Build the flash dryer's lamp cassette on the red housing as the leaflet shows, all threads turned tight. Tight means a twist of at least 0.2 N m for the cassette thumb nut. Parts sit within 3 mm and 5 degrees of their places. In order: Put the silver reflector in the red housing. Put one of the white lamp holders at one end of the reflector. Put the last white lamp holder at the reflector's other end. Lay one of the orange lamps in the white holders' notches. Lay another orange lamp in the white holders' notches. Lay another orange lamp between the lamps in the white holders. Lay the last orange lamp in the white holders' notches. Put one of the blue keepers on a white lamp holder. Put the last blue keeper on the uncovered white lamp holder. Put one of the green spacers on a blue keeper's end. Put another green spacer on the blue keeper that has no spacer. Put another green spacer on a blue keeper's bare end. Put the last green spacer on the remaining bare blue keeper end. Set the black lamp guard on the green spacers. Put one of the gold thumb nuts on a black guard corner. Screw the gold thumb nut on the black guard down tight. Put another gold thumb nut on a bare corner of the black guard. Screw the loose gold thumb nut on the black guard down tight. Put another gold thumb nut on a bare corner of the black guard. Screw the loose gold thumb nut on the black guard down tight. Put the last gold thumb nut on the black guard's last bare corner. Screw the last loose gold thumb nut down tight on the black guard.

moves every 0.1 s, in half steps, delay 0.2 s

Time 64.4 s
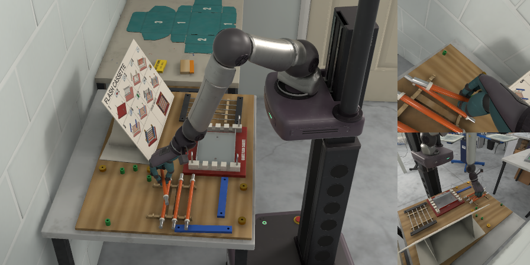C539 R473817573504600500400504508000t515539624i523551625m507550625r490540566l479539560e524682556

R592458591498502484500r500500497l501501498
R593474595498502478500i498495498l501501498
R593492597498500471500i498494498r500500497l500500498
R593506597497500468500l500500498
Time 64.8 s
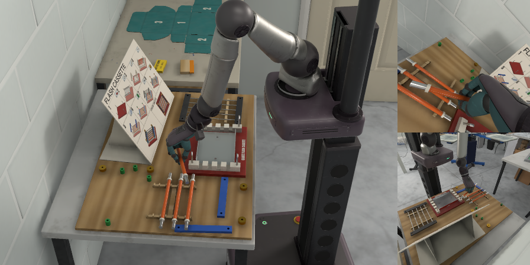C539 R488807587511599499401511508000t515542623i524551625m506549624r490540562l479540556e525669568

R591520597497502468500r500501497l500500498
R589532596496504470500l500501498
R586544592496504472500l500501498
R582552585496504472500r499501499
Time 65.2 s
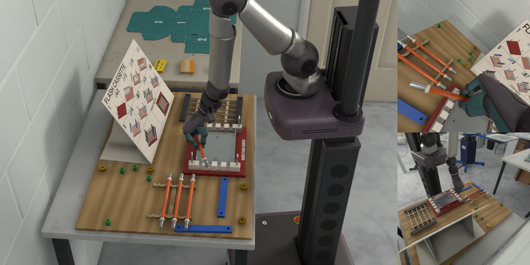C539 R504807603527596498404528508000t515542623i523550625m506549624r490540559l479540553e521664587

R575556577497502474500l500501499
R566556567497500474500r500501499e453560586
R557550555497498476500r500501499
R545542543499498480500r500501499
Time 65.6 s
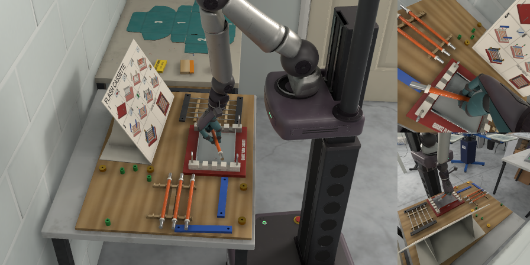C539 R518815617543590495410543510000t515542623i523550625m506549624r490541557l478541551e511671605

R531528529r500501499
R517516516500500494500
hold
hold
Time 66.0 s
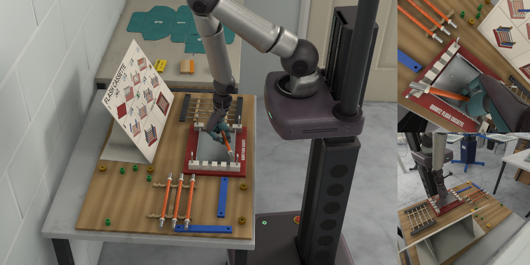C539 R526823625553584495416554508000t515542623i523550625m506549624r490542556l478542551e506679616

hold
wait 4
R501500498
hold
hold
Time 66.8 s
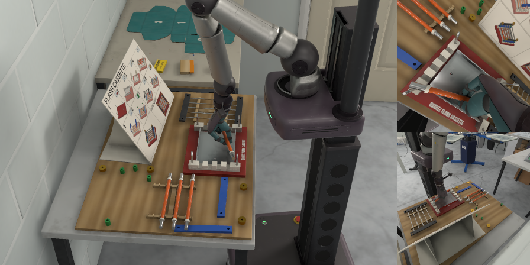C539 R527824626554584495417555508000t515542623i523550625m506549624r490543556l478542551e505680617

hold
R502498501
R502500501
R501506502
R501512502
R500518500
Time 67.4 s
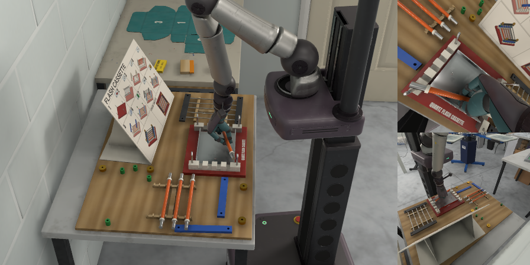C539 R527824626554584495417555508000t515542623i523550625m506549624r490543556l478542551e505680617

R500518500
R500514500
hold
hold
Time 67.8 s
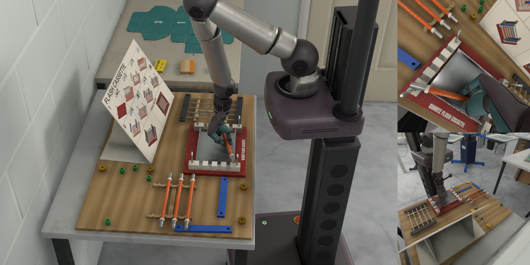C539 R527826626554584495417555509000t515542623i523550625m506549624r490543556l478542551e503683616

hold
Rt501508497i499496498m500497498
Rt500503499i500499499m500499499
Rt500499500i500501500m500501500
Rt500497500i500503500m500503500
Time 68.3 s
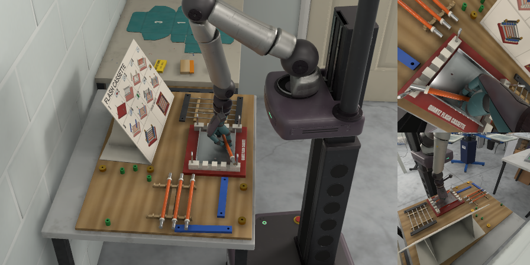C539 R527827626554584495417555509000t515542623i523550625m506549624r490543556l478542551e503684616

Rt500495500i500505500m500505500
Rt500489500i500512500m500514500r500500503l501498502
Rt500490501i500512501m500513501r500499504l501497503
Rr500498507l500499504
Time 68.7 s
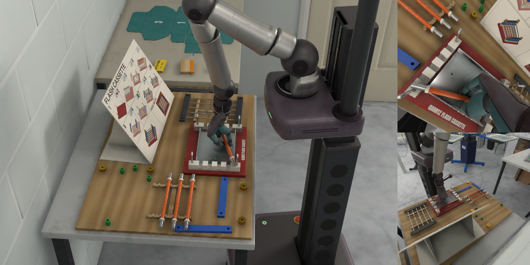C539 R527827626554584495417555509000t515539624i523554625m506552624r490543556l478542551e503684616

Ri501507501m500508502r500499504l500499503
Rt500496501i501507501m500508502r500501503
Rt500495501i501507501m501509503r500500502l500500502
Ri501507502m501510503l500500502
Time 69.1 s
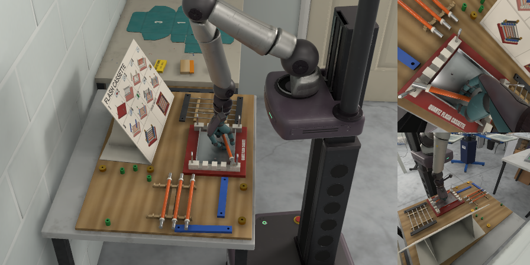C539 R527827626554584495417554509015t515531624i523561625m506560624r490541562l478539555e503684616

Rt499494501i501508502m501510503r500500502
Rm501510503r500500502l501500502
R502504499498498501500t499493501i501508502m500510503r500499501
R498500501499494504500t500497500i501508501m500511502r500499501l500500502
R496498501498488509500t500502499i501509501m500510502l500500501
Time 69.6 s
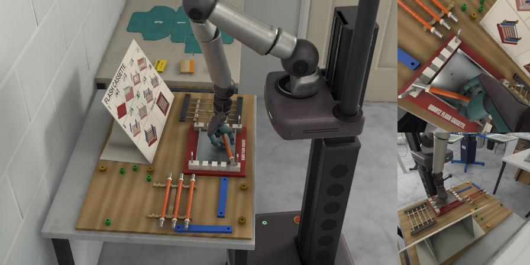C539 R527827626554584495416554509020t515529624i523563625m506563624r490541565l478539558e503684616

R494496502498482515500m500510502
R496494501498476521500t500502500m501508502
R498494501499472525500i501505501m501506502
R498492499499470527500i501502501m501503501
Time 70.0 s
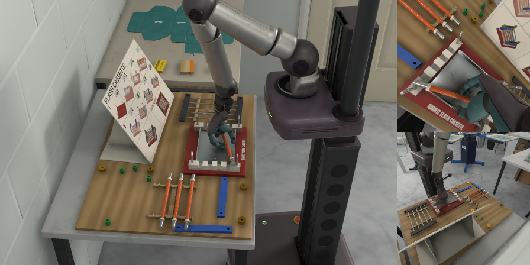C539 R526826626551586497414551504026t515527624i524567625m506568625r490540566l479539560e503684614

R500494500499472525500m500500501
R500494500500476521500i499495500m500496500
R502496499500484515500i499494499m499494499
R502496499499490511500m499494498
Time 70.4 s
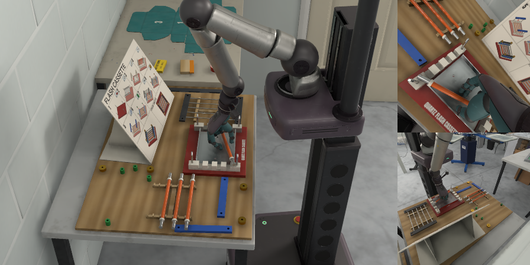C539 R525825626537593504408538489030t515528624i525571626m507573627r490540566l479539560e501688610

hold
R502498501499498502500
hold
hold
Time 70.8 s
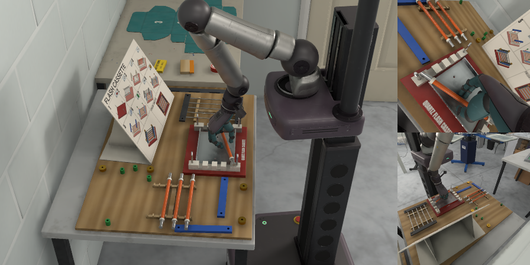C539 R525825626530595506407531482023t515528624i524566625m506566625r490540566l479539560e500690610

hold
Rt500505500i500495500m500495500
hold
Rt500505500i500495500m500495500
Rt500505500i500495500m500495500
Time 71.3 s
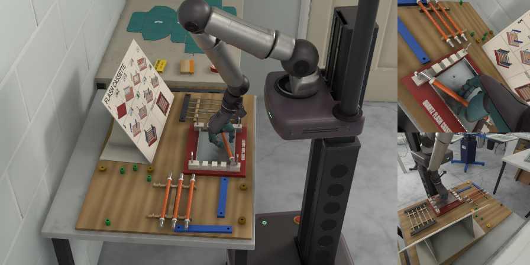C539 R525825626530595506407531481021t515529625i524565625m506564625r490540566l479539560e500690611

Rt500505500i500495500m500495500
Rt500505500i500494500m500495500
Rt500503499i499498499m500499499
Rt501509497i499497498m500497498r500500498l500500499
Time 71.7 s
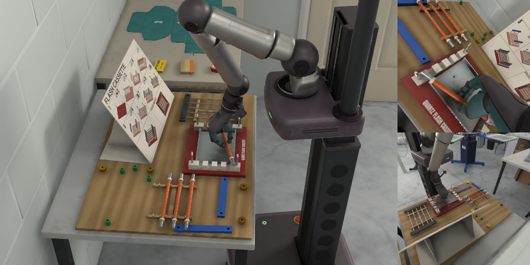C539 R525825626530595506407531481009t515534625i524558626m506558626r490540566l479539560e500690611

Rt501514495i499495498m500495497r500500497l501500497
Ri499494498
Rt501513496i499493498m500493497r500500497l501501497
Rr500500497
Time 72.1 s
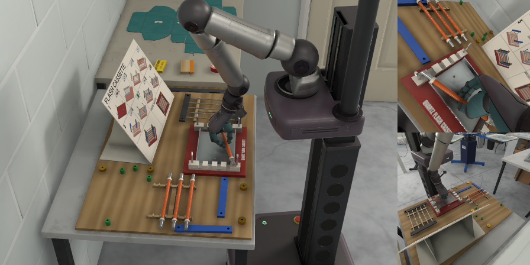C539 R525825626530595506407531481007t515536624i524558625m506558625r490540564l479539558e500690611

Rl500500498
Rr500500497l500500498
R502496499501502498500
R502490499501504496500r500501497l500501498
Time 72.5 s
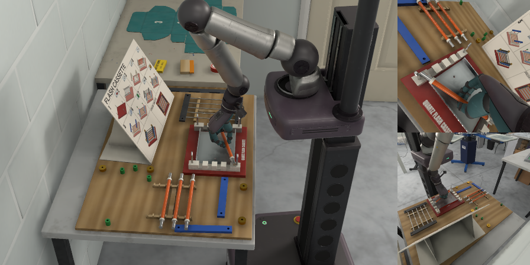C539 R525825626530595506407531481007t515536624i524557625m507557625r491540561l479540555e500690611

R504486499501512489500
R506490500502520483500
R508496500502526477500t502513496r499501498l500501498
R508500500503528472500
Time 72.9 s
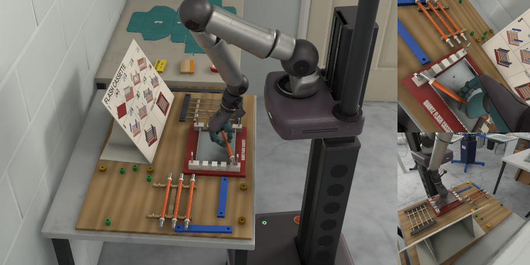C539 R525824626533594505407533484007t515536624i524557625m507557625r491541558l479540553e501687610

R508502500500530471500
R507502502499528473500
R505502503499522480500
hold
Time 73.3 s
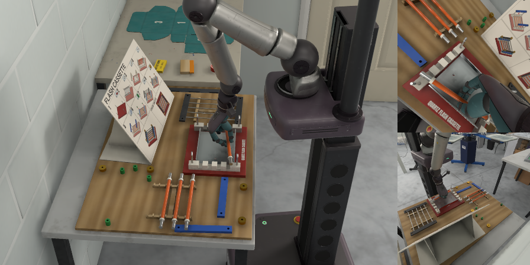C539 R527823625547588500412547498007t515536624i524557626m507557625r490542556l478541551e504682612

hold
hold
hold
hold
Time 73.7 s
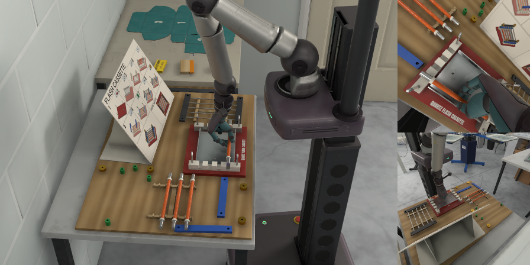C539 R528823626554584495416555506007t515536624i524557626m507557625r490542556l478541551e506680618

R504500501
R504504499500502500500
R504508499
R502512499
R502512501
R502514501
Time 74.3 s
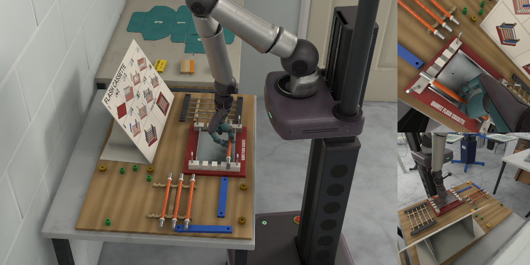C539 R528824625554584494417555507007t515536624i524557626m507557625r490542556l478541551e505681617

R502514501e487520485
R502514499e487520485
R502498499e501500502
hold
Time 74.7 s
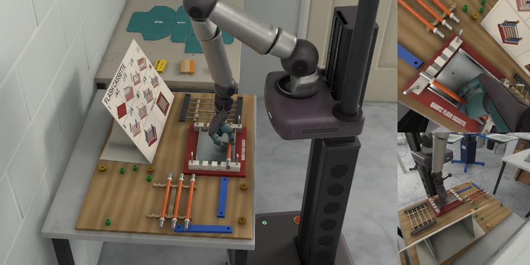C539 R528826625554584494417555507007t515536625i524557625m507557625r490542556l478541551e504683616

hold
hold
hold
hold
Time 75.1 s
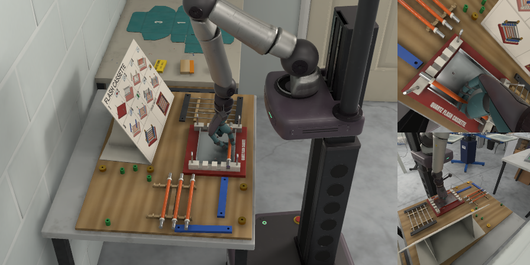C539 R528826625555584494417555507007t515535625i524556625m507556625r490542556l478541551e504683617

R502488501
R502478501
R502478501
hold
hold
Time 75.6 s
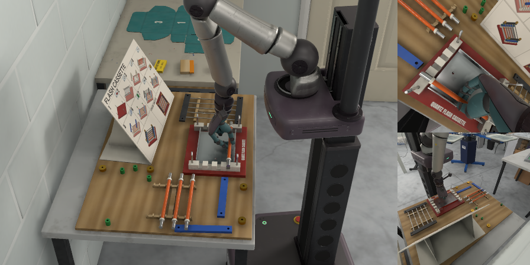C539 R528825625554584494417555507007t515535625i524557625m507556625r490542556l478541551e505681617

hold
hold
R500502500
R498504501
R498508501
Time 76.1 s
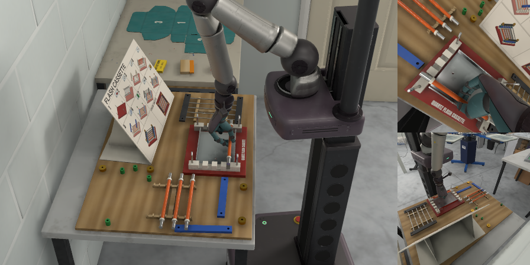C539 R528823625554584494417555507007t515535625i524557625m507556625r490542556l478541551e506680618

R498512501
R500514500t500513495r500502500
R500514500
R502514499
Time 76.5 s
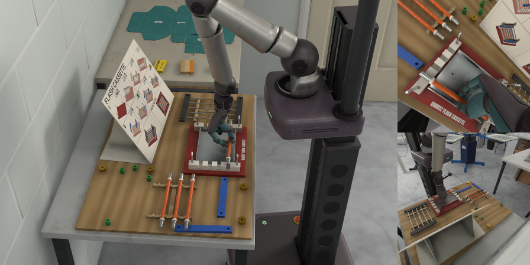C539 R528824625554584494417555507007t515535625i524557625m507556625r490542556l478541551e505681618

R502514501
R502512501
R501510502
hold
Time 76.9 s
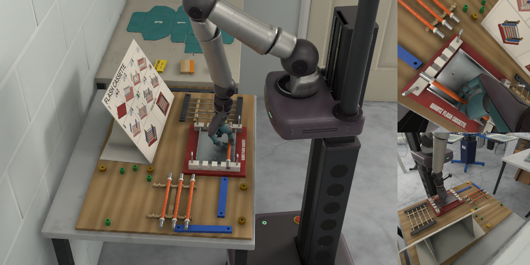C539 R528827625554584494417555507006t515535624i524557625m507557625r490543556l478541551e503684617

R502498499
hold
hold
hold
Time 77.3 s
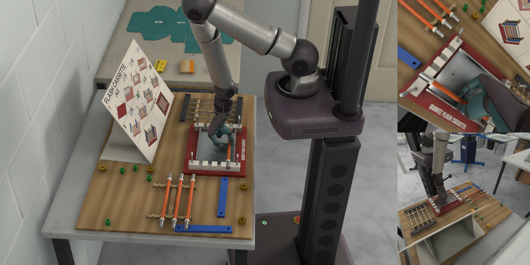C539 R528827625554584494416554507006t515534624i524555625m507555624r490543556l478541551e503685617

hold
hold
R502490501
R502482501
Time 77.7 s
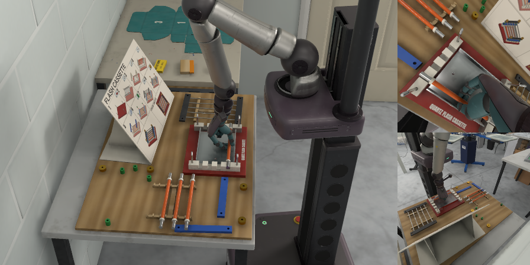C539 R528827625554584494417555507006t515535624i524556625m507556625r490543556l478541551e503685617

R502478501
R501478502
R502484499
hold
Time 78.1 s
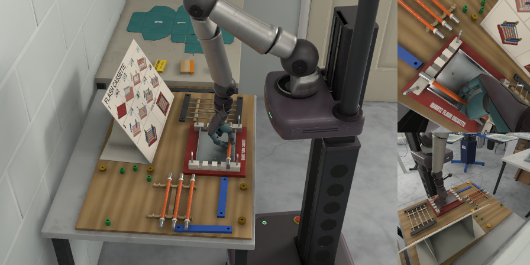C539 R528825625554584494417555507007t514535624i524556625m507556625r490543556l478541551e504682617

hold
hold
Rt502514496
R501502502502502499500
R501506502502506499500
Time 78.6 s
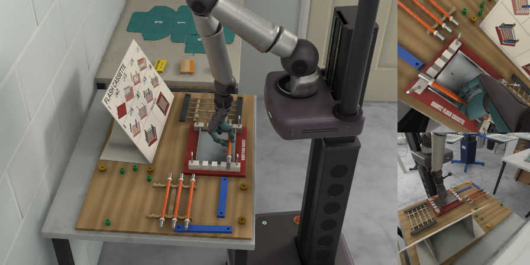C539 R528823625554584494417555507007t514535624i524556625m507556625r490543556l478541551e506680618

R501510502
R502514501
R502514501
R502514499
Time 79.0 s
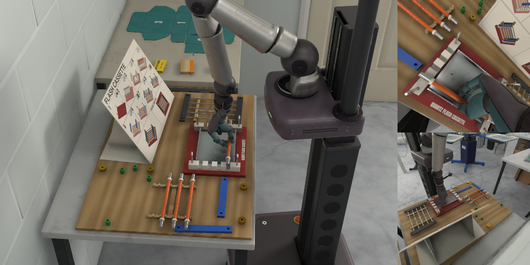C539 R528824625555584494417555509006t515535624i524556625m507556625r490543556l478541551e505681617

R502514499
R500514500
R500512500
hold
